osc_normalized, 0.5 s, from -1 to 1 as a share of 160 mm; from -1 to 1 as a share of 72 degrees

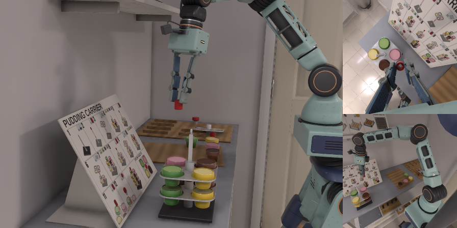R 491 318 302, 12 18 -98, 86 -51 1, 23. Base. Camera 368 1407 474, 13 -97 -20, -99 -14 3

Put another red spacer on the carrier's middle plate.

[-0.246, 0.437, -0.094, -0.001, 0.002, 0.000, 0.81, 0.000, 0.000, 0.000]
